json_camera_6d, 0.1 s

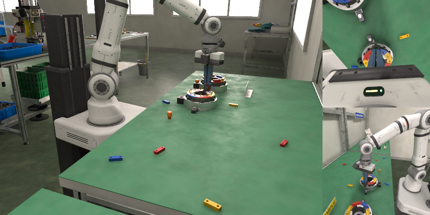R 195 -113 1149, 0 94 35, 79 21 -57, 2. Base. Camera 389, 1 -94 -35
{"arm": {"position": [0.195, -0.113, 1.149], "rotation": [0.610, -0.273, 0.744, 0.792, 0.215, -0.571], "gripper": 0.002}, "base": [0.000, 0.000, 0.000]}

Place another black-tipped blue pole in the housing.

{"arm": {"position": [0.192, -0.111, 1.144], "rotation": [0.611, -0.273, 0.743, 0.792, 0.215, -0.572], "gripper": 0.000}, "base": [0.000, 0.000, 0.000]}
